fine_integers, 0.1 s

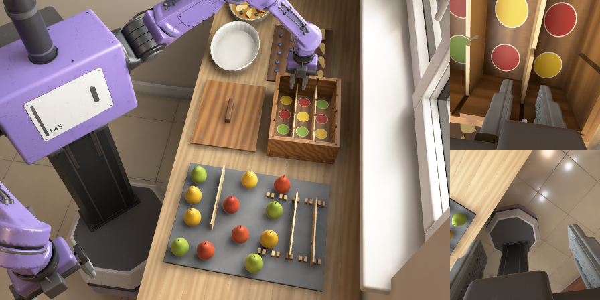R 553 -206 400, 0 0 -100, 0 -100 0, 94. L 250 686 81, 1 0 -100, -71 -70 -1, 29. Base. Camera 929 -111 1205, -45 33 -83, 60 80 -1
55312,-20612,39954,31404,-2,-11,9400,25047,68642,8107,-28929,12148,-103,2895,0,0,0

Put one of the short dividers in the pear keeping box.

55288,-20704,39950,31419,-6,-3,9400,25807,66986,13383,-28941,12138,-92,2894,-1,0,-2
